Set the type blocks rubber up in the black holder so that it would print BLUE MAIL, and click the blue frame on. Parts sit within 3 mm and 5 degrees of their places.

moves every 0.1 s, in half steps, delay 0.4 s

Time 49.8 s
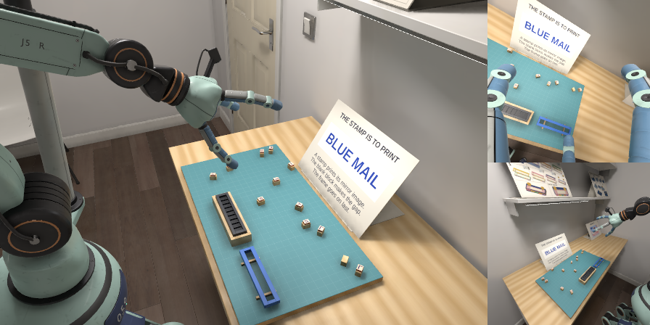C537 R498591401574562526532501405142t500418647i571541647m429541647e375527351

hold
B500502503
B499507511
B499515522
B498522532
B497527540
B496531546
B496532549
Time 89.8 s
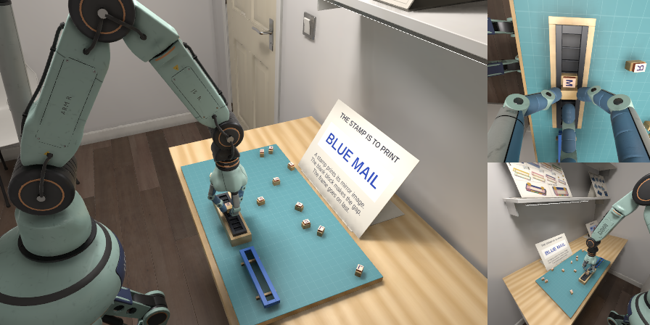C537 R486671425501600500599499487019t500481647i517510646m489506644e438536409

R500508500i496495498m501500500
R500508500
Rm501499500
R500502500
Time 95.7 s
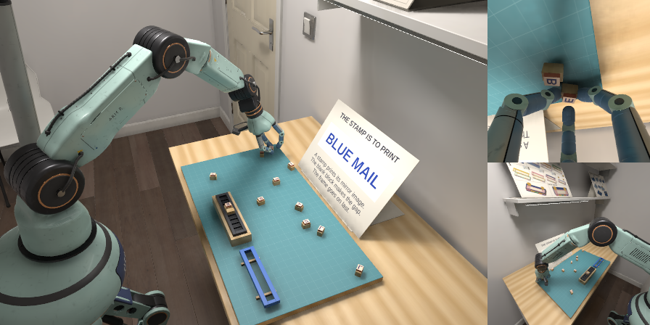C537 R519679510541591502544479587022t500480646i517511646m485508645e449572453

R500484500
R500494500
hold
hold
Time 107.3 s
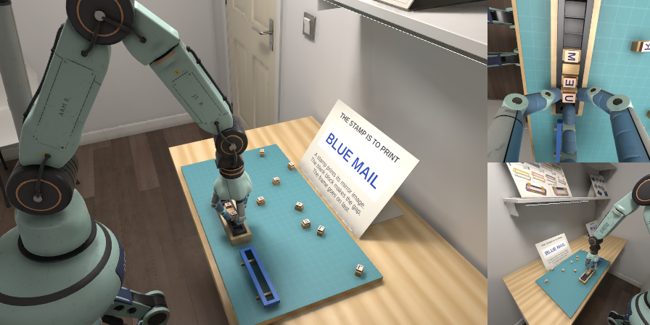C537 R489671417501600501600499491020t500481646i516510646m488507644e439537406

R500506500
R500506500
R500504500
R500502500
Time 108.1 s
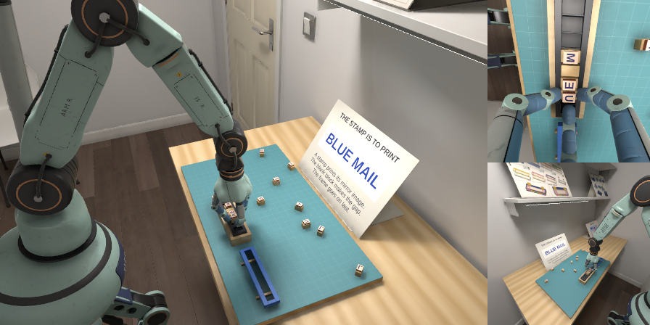C537 R489673417501600500599499489020t500481646i516510646m488507644e441538407

Rt500499500i501501500m499501500
Rt500497500i503502500m497502500
Rt500497500
hold
Ri502501500m496502501
Rt500499500i502500500m495502502
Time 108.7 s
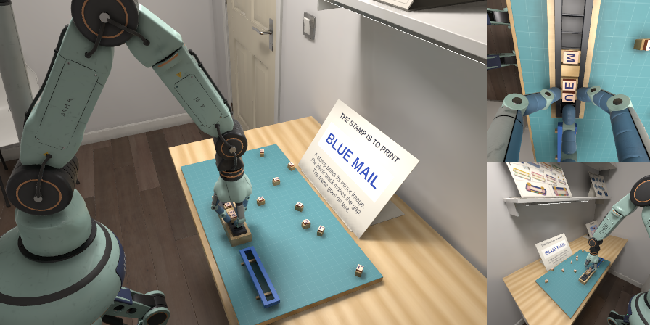C537 R489673417501600500599499489021t500480647i517511647m488507644e441538407

R500498500
R500490500
R500478500m498501501
R504470498502504497500
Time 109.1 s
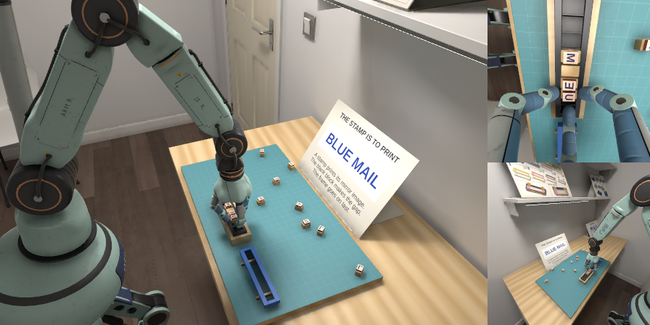C537 R489673417501600500599499489027t500477647i519512646m485509644e441538407

R510468495503512490500t500499500
R527478486507528481500
R544490477510548476500m499501500
R566498467515568472500
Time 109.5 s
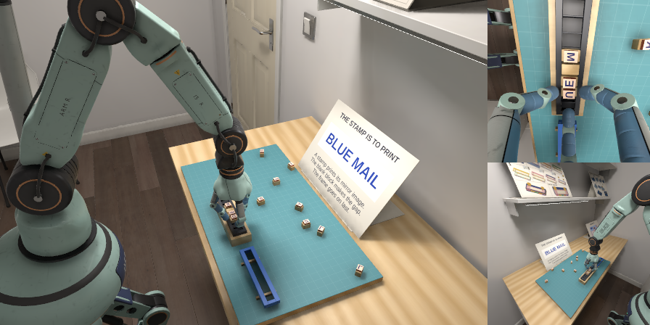C537 R489670417501600500599499489031t500476647i521512647m480511646e439536406

R582500461519582472500
R590500458522588478500
R593500458525590485500
R597502455527592490500
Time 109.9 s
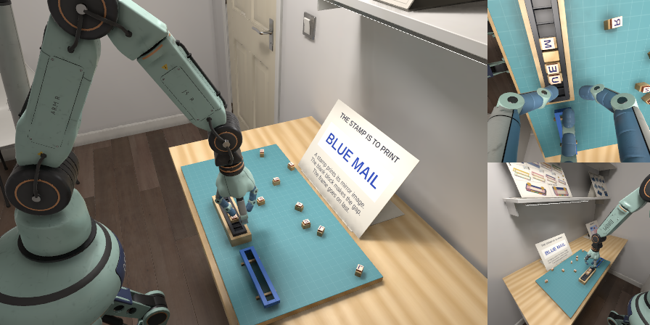C537 R495665414514599503594487467033t500475647i521512647m480512646e435534404

R597502455528592496500
R597502455530592497500
R594500456527590498500
R596500457527590505500
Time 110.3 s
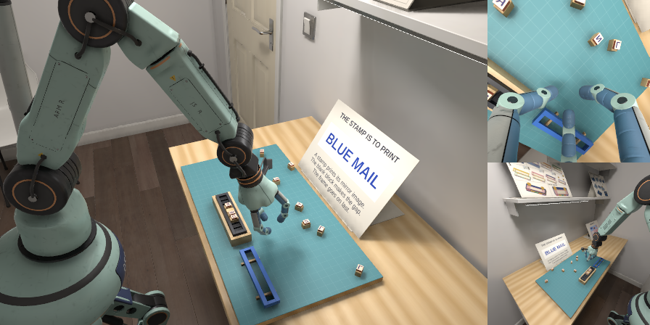C537 R514665405532595504552486416033t500475647i521512647m479512646e441537401

R596500457527588514500
R592504460521586524500
R589508460518582532500
R572520469513566533500
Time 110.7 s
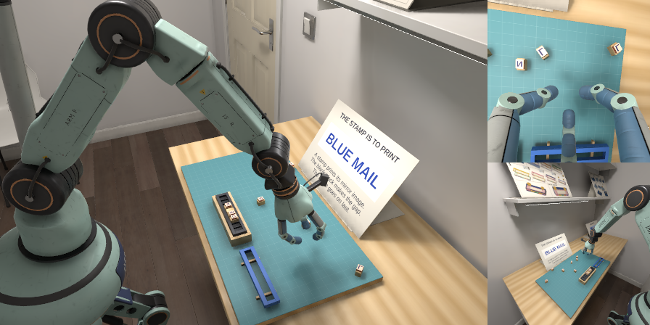C537 R535665395536593501485506401033t500475647i521512647m479512646e452545397

R552532480505546531500
R528532489501526522500
R509524496501510510500
R503512499
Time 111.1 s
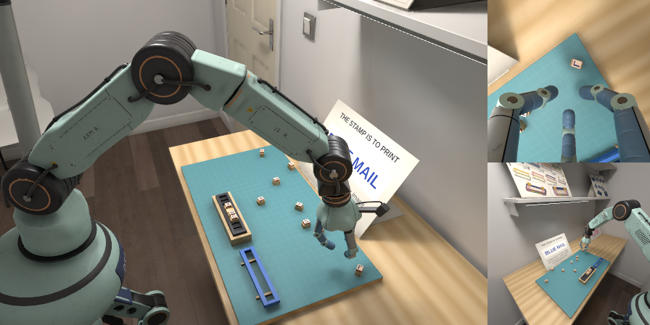C537 R555666386518598499427513433033t500475647i521512647m479512646e468562393

hold
R500500500
hold
R500502500
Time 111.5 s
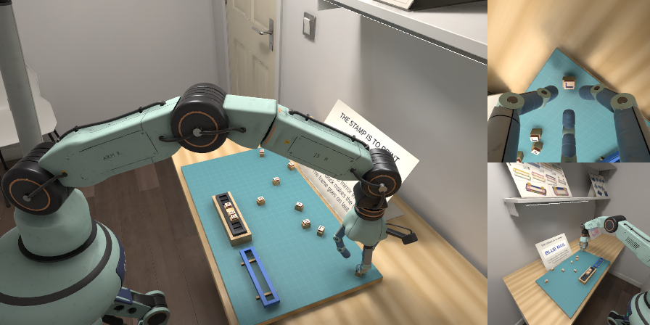C537 R561673383501600500412501452033t500475647i521512647m479512646e479581390

R500510500
R500518500
R500524500
R500526500
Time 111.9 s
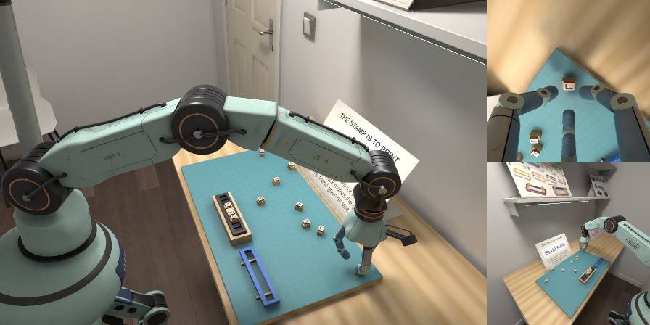C537 R561673383501600500413501451033t500475647i521512647m479512646e479582390

R500522500
R500514500
R500508500
hold
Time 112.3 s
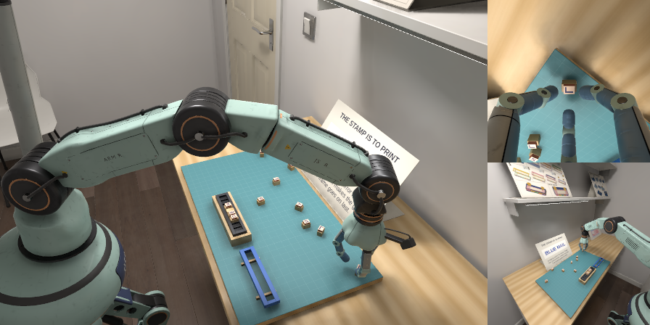C537 R561677383501600500413501451033t500475647i521512647m479512646e479583390

Rt500505500i496498500m504498500
hold
Rt500505500i496498500m504498500
Rt500501499i498499499m501499499
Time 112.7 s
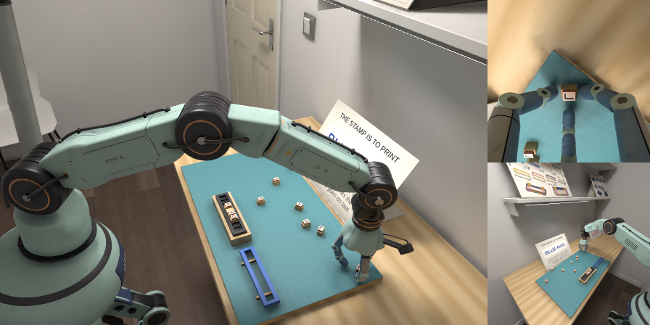C537 R561680383501600500413501451033t500475647i521512647m479512646e480585390

Rt500504498i494496497m505497498
Ri495496497
R500498500
R500492500t500504499i497496499
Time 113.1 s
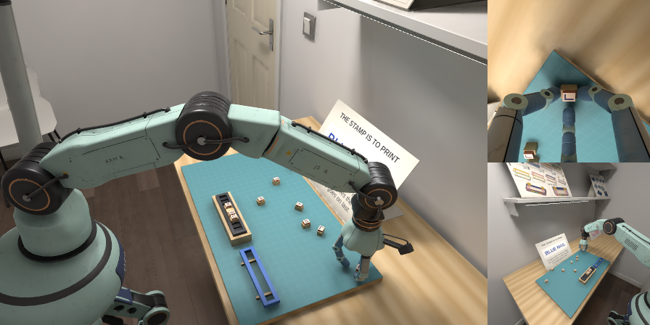C537 R561680383501600500413501451026t500479647i518511647m482511646e480585390

R500484500
R500476500
R500472500
R500482500499500502500
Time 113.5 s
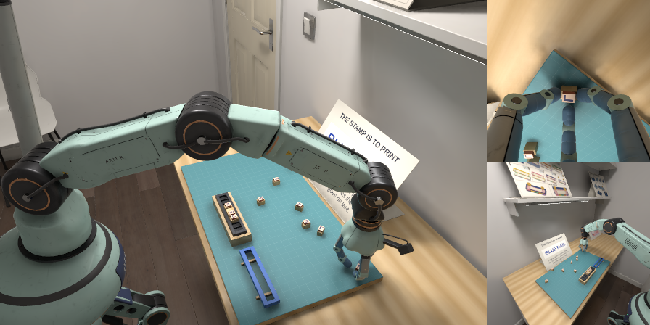C537 R561680383501600500413501451021t500480646i516511646m486508645e480585390

hold
hold
hold
R500488500
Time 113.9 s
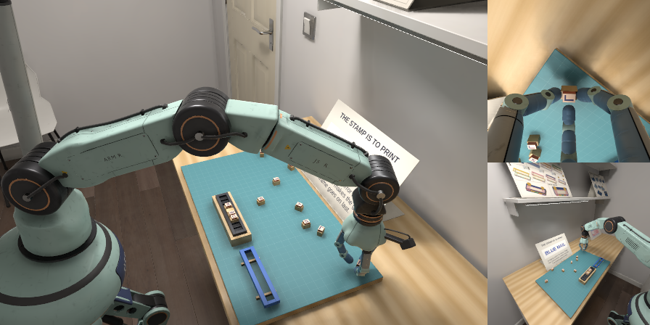C537 R561675383502600500413501451021t500481646i516511646m487508644e479582390

R499476502499498497500
R495466501500496493500
R488460504498490487500i497495498
R469472512497472477500
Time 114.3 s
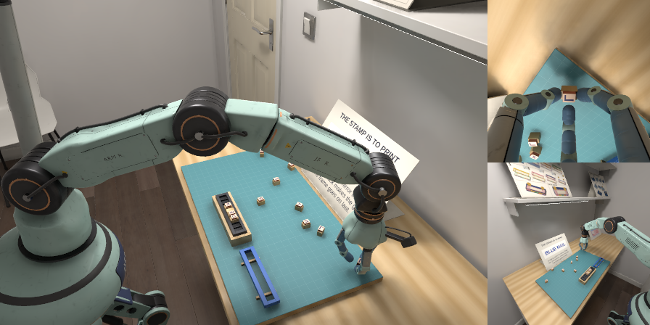C537 R561675383501600500413500451021t500481646i516511646m487508644e479583390

R448484520493452468500
R427494528487434467500
R412498534481418470500
R406500537476412478500
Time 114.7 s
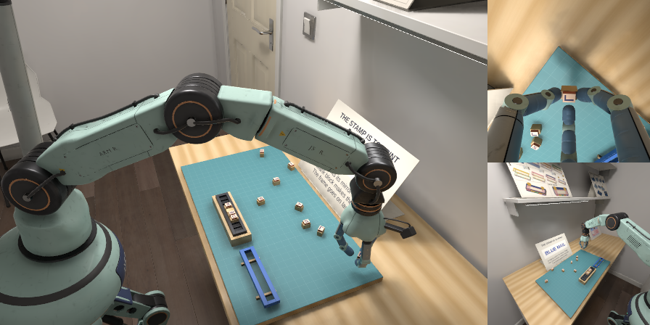C537 R560668383506600499415505448021t500481646i516511646m487508644e475574391

R405502538472412488500
R405502538472410497500
R407502538471410501500
R407500538470410503500
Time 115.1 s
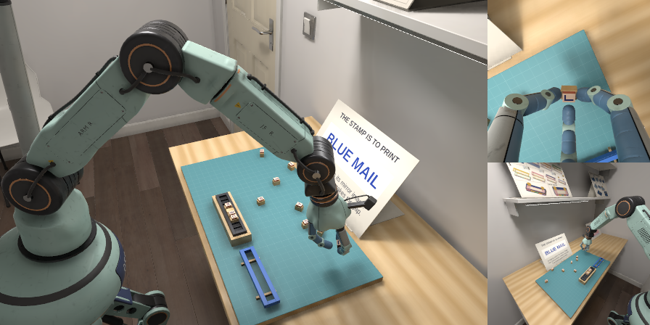C537 R546666389531595499452515414021t500481646i517510646m487508644e459552395

R410500537472412504500
R407500538474410512500
R410502537474412520500
R415502537477412526500
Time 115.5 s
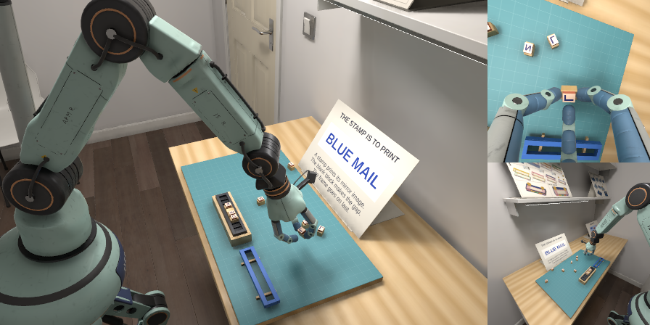C537 R526666398536593501518494402021t500481646i517510646m487508644e447541399

R420504536481416531500
R440512527488434532500
R459518517491454530500
R479518511495476520500
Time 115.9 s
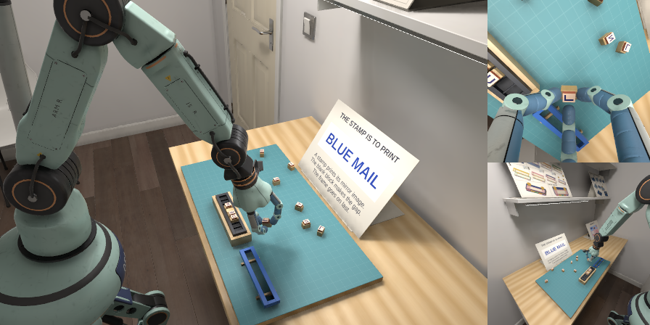C537 R506666406528596503575480437021t500481646i517510646m487508644e438535401

R492516505498492511500
R500508500500498504500i498494498
hold
R500500500
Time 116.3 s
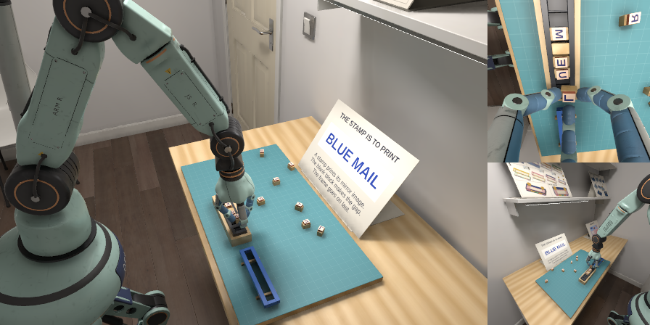C537 R491668412506600501599495484021t500481646i517510646m487508644e437535404

hold
hold
R500502500500502500500
R500506500498506499500
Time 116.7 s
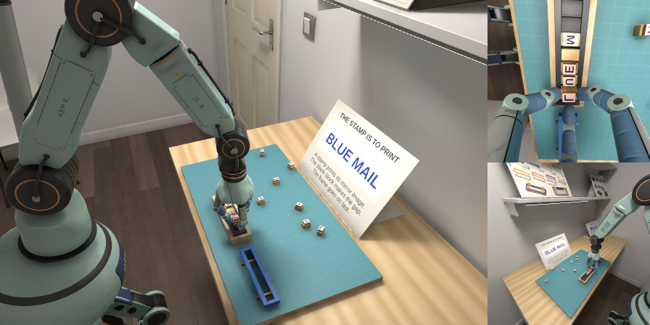C537 R490670413501600500599499488021t500481646i517510646m487508644e440537405

R500506500i496496498
R500506500
R500506500
R500508500
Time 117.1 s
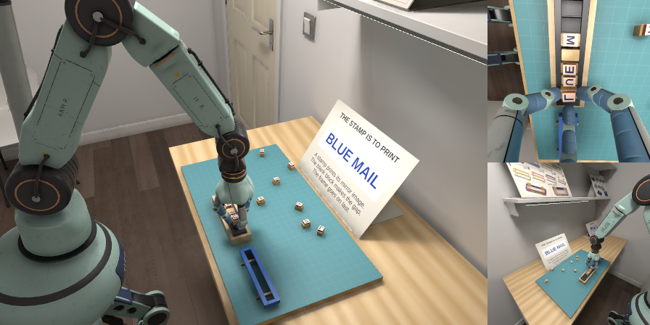C537 R490670413501600500599499487021t500480646i518509646m487508644e440537405

hold
hold
hold
Rt500502499i498498499
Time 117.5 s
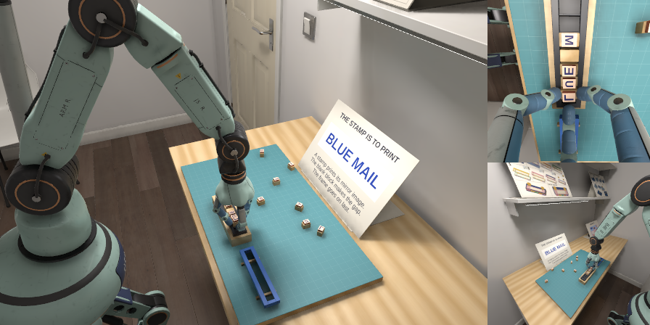C537 R490672413501600500599499485021t500481646i518510646m487508644e441537405

Rt500499500i500499500
Rt500498500i502501500m498501500
Rt500496500i504502500m496502500
hold
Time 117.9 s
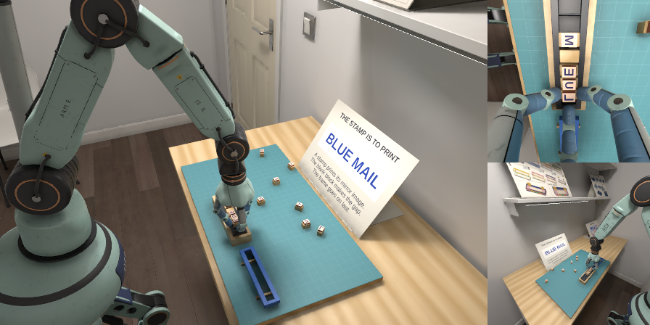C537 R490673413501600500599499485021t500481646i518510646m487508644e441538405

Ri502501500
Rm497502501
Rm496502502
R500494500
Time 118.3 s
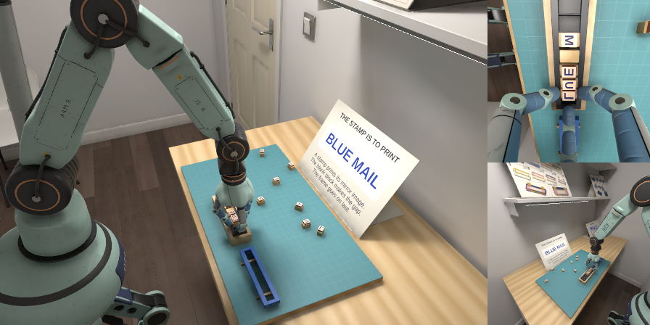C537 R490673413501600500599499485026t500477646i520511646m485509644e441538405

R500484500
R502474501502498497500
R503466502502494492500m499501500
R512472507501480487500
R525486517502462478500
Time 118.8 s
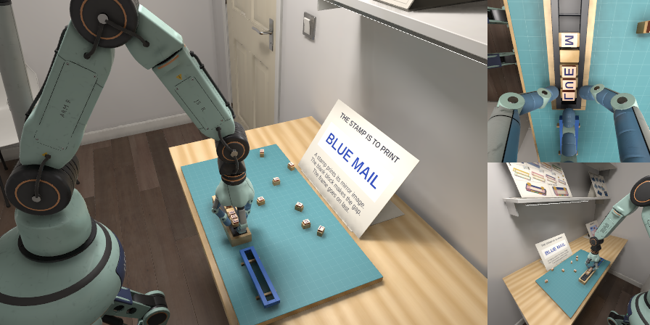C537 R490672413501600500599499485031t500476646i521512646m480511646e441537405

R540494526499440471500
R553498532493422468500
R562502537488412469500
R565502539483410474500
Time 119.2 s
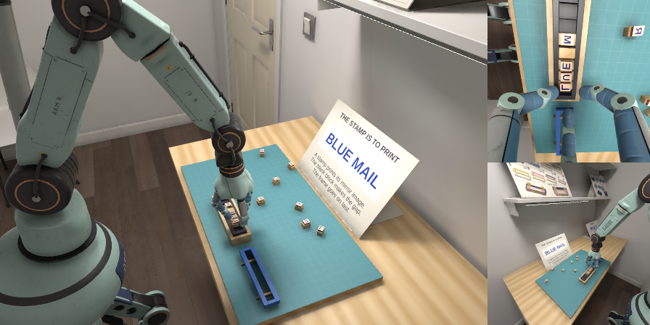C537 R492666414507600501599493492032t500476646i521512646m479512646e435534404

R569500541479406480500
R569500541476408486500
R570500542472408492500
R569500541469408500500
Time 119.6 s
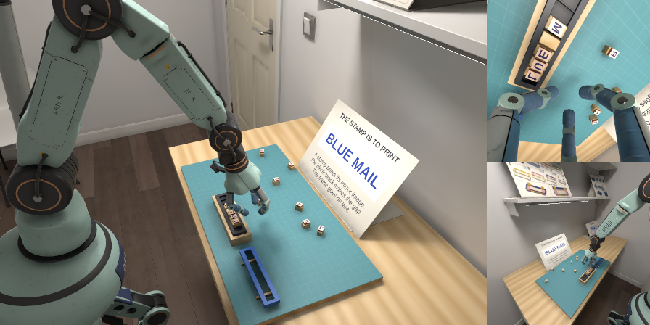C537 R503665420527596506585473545033t500476646i521512646m479512646e436535406

R570502539471410510500
R568506538473412519500
R557516534478426524500
R543528526484442527500
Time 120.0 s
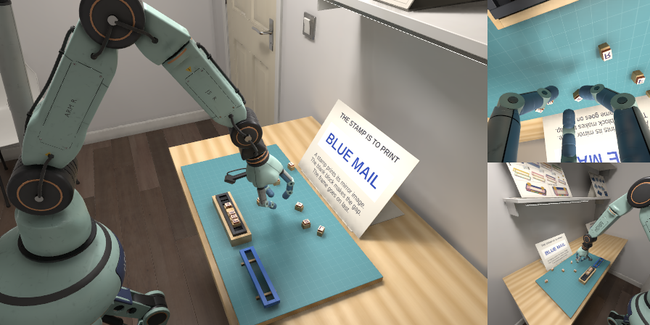C537 R518665429531594509532480593033t500476646i521512646m479512646e444540409

R528534515490464524500
R515530507495484513500
R503520502497496505500
hold
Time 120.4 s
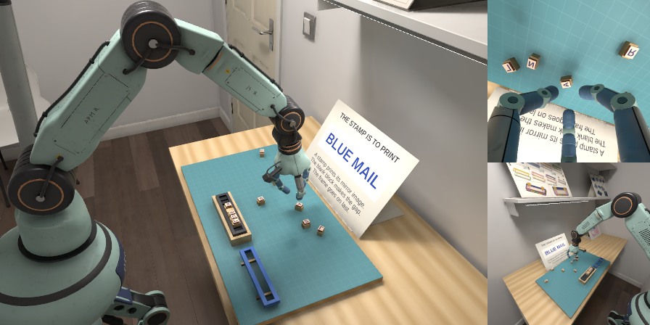C537 R532667437514599505470500595033t500476646i521512646m479512646e457553414

R500502500
hold
hold
hold
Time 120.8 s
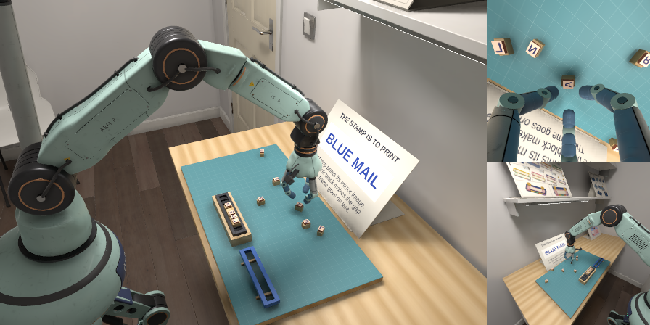C537 R536673439501600500454500589033t500476646i521512646m479512646e465563417

R501510498
R502520497
R502524497503498499500
R501526498
R500522500500500500500
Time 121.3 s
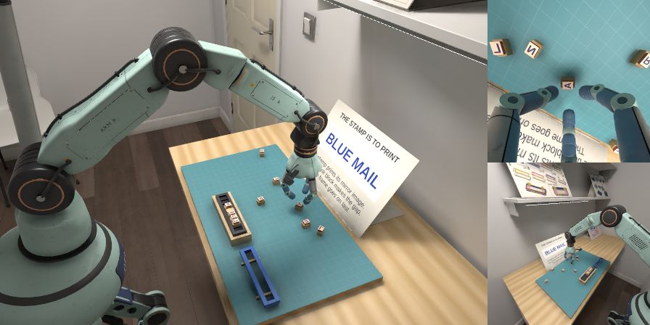C537 R536673439501600500454500589033t500476646i521512646m479512646e465564417

R499514502
hold
R498502499
Rt500505500i496498500m504498500
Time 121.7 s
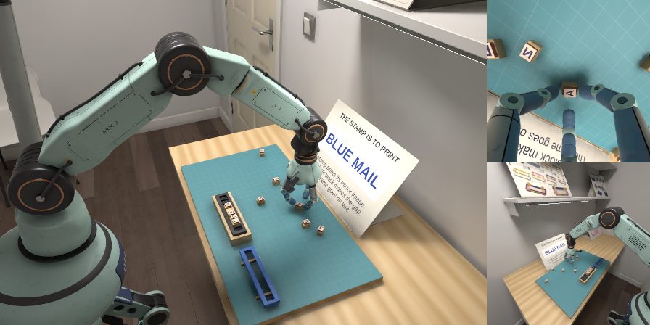C537 R536679439501600501454499589033t500476646i521512646m479512646e467566417

hold
Ri496498500m504498500
Ri498499499m501499499
Rt500504498i495496497m504497498
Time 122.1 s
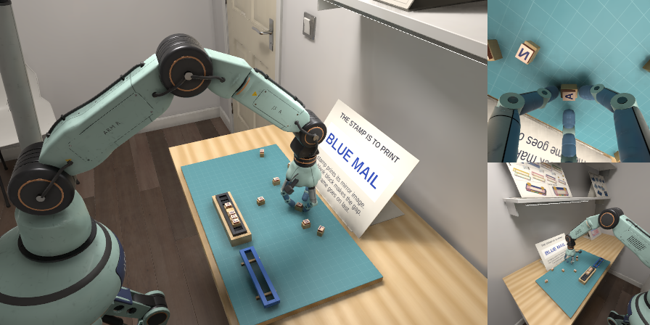C537 R536680439501600501454500589033t500476646i521512646m479512646e467567418

hold
Rt500505498i495496498m504498499
R500492500
R500482500
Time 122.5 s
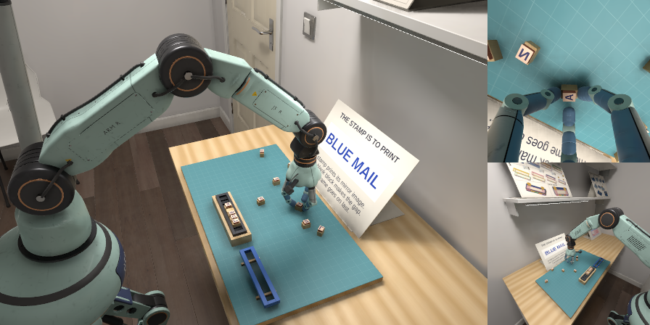C537 R536680439501600501454500589025t500480647i518511647m483510646e467567418

R500476500i496495498
R500474500
R502482501
hold
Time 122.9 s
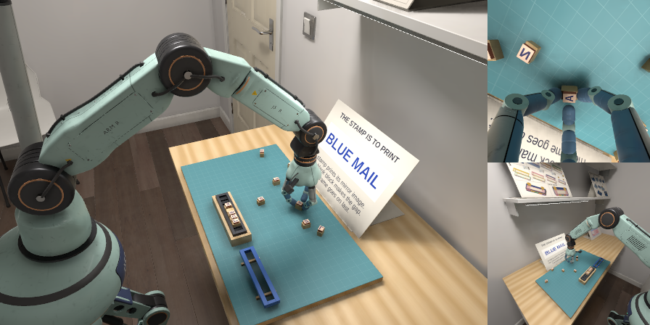C537 R536679439501600501454500589020t500481646i516511646m487508645e467567417

R500500500
hold
R500498500
R500488500i497494498
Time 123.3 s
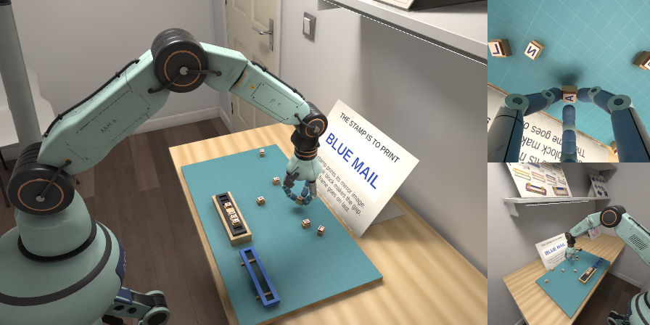C537 R536675439501600501454500589020t500481646i516511646m487508644e466564417

R500474500
R494460499502498492500
R485456498505494484500
R462460498507480474500
R434474498507468465500
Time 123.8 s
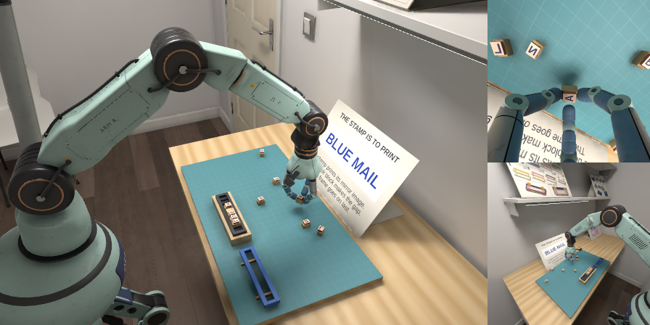C537 R536673439501600501454500589020t500481646i517511646m487508644e465564417

R404488493503454464500
R383496493497444470500
R373500494489438484500
R373500494482436499500
